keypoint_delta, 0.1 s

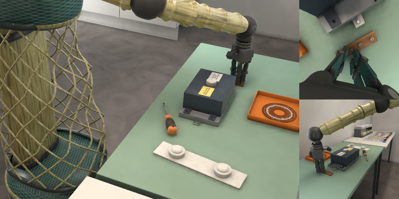R 398 855 1513, 1 100 0, -35 0 94, 17. Camera 1701, 2 54 84, 100 -3 0

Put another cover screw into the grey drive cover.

R500500500494500515506500484
